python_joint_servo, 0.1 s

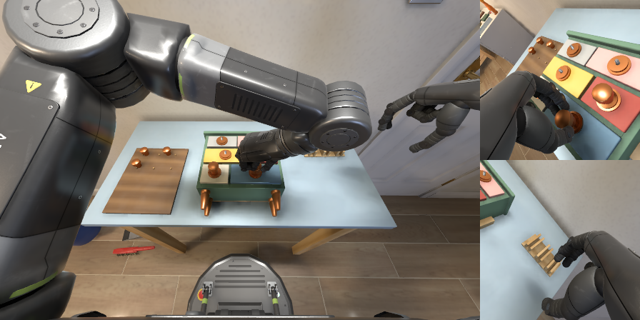R joints 146 88 -106 123 99 -81 19, 381 -345 229, 0 0 -100, 94 33 0, 55, tips 15 12 125, 24 81 125, 6 82 125, -10 40 66, -22 39 59. L joints 121 -7 -99 98 103 -112 164, 366 -44 137, 0 0 -100, -43 -90 -1, 22, tips 16 -28 124, 24 -64 126, 6 -65 125, -10 -41 65, -21 -39 59. Torso joints 212. Base. Head 0 46. Camera 132 -3 470, 60 0 -80, 0 -100 0
right.servo_j([2.555, 1.532, -1.855, 2.154, 1.720, -1.420, 0.330])
right.gripper.move(0.055)
right.move_thumb(0.015, 0.012, 0.125)
right.move_index(0.024, 0.081, 0.125)
right.move_middle(0.006, 0.082, 0.125)
right.move_ring(-0.010, 0.040, 0.066)
right.move_little(-0.022, 0.039, 0.059)
left.servo_j([2.120, -0.121, -1.723, 1.707, 1.802, -1.953, 2.863])
left.gripper.move(0.022)
left.move_thumb(0.016, -0.028, 0.124)
left.move_index(0.024, -0.064, 0.126)
left.move_middle(0.006, -0.065, 0.125)
left.move_ring(-0.010, -0.041, 0.065)
left.move_little(-0.021, -0.039, 0.059)
torso.move(0.212)
base.move(0.000, 0.000, 0.000)
head.move(0.001, 0.800)

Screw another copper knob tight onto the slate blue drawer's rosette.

right.servo_j([2.555, 1.531, -1.854, 2.155, 1.720, -1.421, 0.331])
right.move_thumb(0.015, 0.011, 0.125)
right.move_little(-0.021, 0.039, 0.059)
left.servo_j([2.130, -0.055, -1.698, 1.868, 1.627, -1.874, 2.601])
left.gripper.move(0.005)
left.move_thumb(0.017, -0.050, 0.117)
left.move_index(0.022, -0.054, 0.122)
left.move_middle(0.005, -0.057, 0.121)
left.move_ring(-0.010, -0.041, 0.063)
left.move_little(-0.021, -0.039, 0.056)
